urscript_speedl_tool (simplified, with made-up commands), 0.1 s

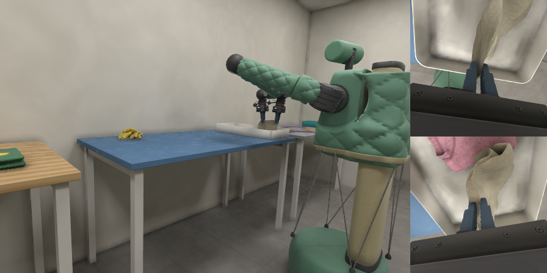R 467 115 1836, 11 99 -6, 72 -4 69, 8. L 549 114 1749, -6 99 11, 72 -4 69, 9. Base. Camera 1040, 1 14 99, 100 -4 0

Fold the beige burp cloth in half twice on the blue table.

right: speedl(in_tool([-0.010, 0.083, -0.092, 0.08, 0.01, -0.02]), a=5)
right: rq_move(241)
left: speedl(in_tool([0.012, 0.079, -0.095, 0.09, 0.01, 0.01]), a=5)
left: rq_move(240)
set_base([0.000, 0.000, 0.00])
